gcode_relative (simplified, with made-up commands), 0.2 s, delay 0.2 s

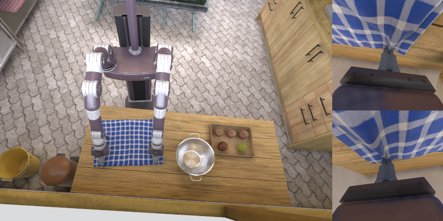R 661 -241 27, 60 -6 -80, 9 100 0, 2. L 679 99 29, 59 -9 -81, 15 99 0, 2. Camera 868 51 1208, -42 12 -90, 9 99 9

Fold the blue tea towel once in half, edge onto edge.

T1 G91 G1 X-0.2 Y-0.6 Z-4.6 A0.0 B0.0 C0.0 S0.0
T2 G91 G1 X0.2 Y0.1 Z-4.4 A0.0 B0.0 C0.0 S0.0
